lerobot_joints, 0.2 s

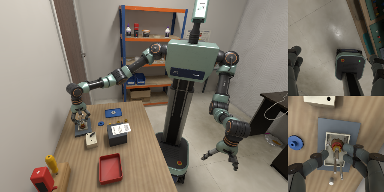R joints 36 44 50 34 -95 16, 511 -616 79, 0 0 -100, 74 -67 0, 27, tips 0 -23 145, 12 21 146, -12 21 146. L joints 29 -1 86 -1 -115 90, 552 229 84, 0 0 -100, 0 -100 0, 126, tips 0 75 145, 12 -74 147, -12 -74 147. Torso joints 752. Base. Camera 1087 -51 724, -83 -21 -52, -28 96 5
{"right_j1.pos": 36.3, "right_j2.pos": 43.9, "right_j3.pos": 50.5, "right_j4.pos": 34.2, "right_j5.pos": -94.8, "right_j6.pos": 15.7, "right_grip.pos": 21, "right_thumb_x.pos": 0.0, "right_thumb_y.pos": -22.9, "right_thumb_z.pos": 145.0, "right_index_x.pos": 11.5, "right_index_y.pos": 21.4, "right_index_z.pos": 146.4, "right_middle_x.pos": -11.5, "right_middle_y.pos": 20.9, "right_middle_z.pos": 146.3, "left_j1.pos": 28.7, "left_j2.pos": -1.1, "left_j3.pos": 86.2, "left_j4.pos": -1.1, "left_j5.pos": -114.9, "left_j6.pos": 90.0, "left_grip.pos": 100, "left_thumb_x.pos": 0.0, "left_thumb_y.pos": 75.2, "left_thumb_z.pos": 145.4, "left_index_x.pos": 11.5, "left_index_y.pos": -74.1, "left_index_z.pos": 146.5, "left_middle_x.pos": -11.5, "left_middle_y.pos": -74.1, "left_middle_z.pos": 146.5, "t1.pos": 751.6, "forward.pos": 0.0, "left.pos": 0.0, "turn_left.pos": 0.0}

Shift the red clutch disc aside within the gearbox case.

{"right_j1.pos": 36.5, "right_j2.pos": 42.4, "right_j3.pos": 46.7, "right_j4.pos": 32.9, "right_j5.pos": -91.2, "right_j6.pos": 14.4, "right_grip.pos": 22, "right_thumb_x.pos": 0.0, "right_thumb_y.pos": -23.4, "right_thumb_z.pos": 144.9, "right_index_x.pos": 11.5, "right_index_y.pos": 22.1, "right_index_z.pos": 146.3, "right_middle_x.pos": -11.5, "right_middle_y.pos": 21.6, "right_middle_z.pos": 146.3, "left_j1.pos": 28.7, "left_j2.pos": -1.1, "left_j3.pos": 86.3, "left_j4.pos": -1.1, "left_j5.pos": -114.9, "left_j6.pos": 90.0, "left_grip.pos": 100, "left_thumb_x.pos": 0.0, "left_thumb_y.pos": 75.2, "left_thumb_z.pos": 145.4, "left_index_x.pos": 11.5, "left_index_y.pos": -74.1, "left_index_z.pos": 146.5, "left_middle_x.pos": -11.5, "left_middle_y.pos": -74.1, "left_middle_z.pos": 146.5, "t1.pos": 751.6, "forward.pos": -0.1, "left.pos": 0.0, "turn_left.pos": 0.0}
